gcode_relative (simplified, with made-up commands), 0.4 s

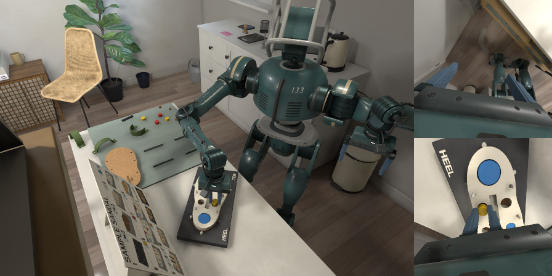R 518 -55 68, 0 0 -100, 39 -92 0, 21. L 258 343 252, 0 0 -100, 0 -100 0, 110. Base. Camera 1044 278 876, -64 -44 -63, -55 83 -2

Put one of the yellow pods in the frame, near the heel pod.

T1 G91 G1 X0.6 Y0.2 Z-8.2 A0.0 B0.0 C0.0 S18.2
